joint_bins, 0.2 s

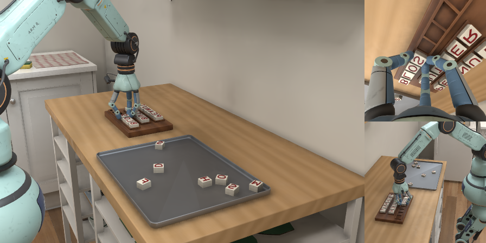R joints -37 45 81 -4 50 38, 462 356 924, -1 -1 -100, 100 3 -1, 20, tips 0 -35 147, 9 5 147, -8 5 146. Torso joints 310. Base. Camera 1 -952 1377, 43 84 -33, 89 -46 -1

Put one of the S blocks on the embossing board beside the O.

128 128 128 128 128 128 50 128 117 130 132 133 130 124 132 129 128 128 128 128
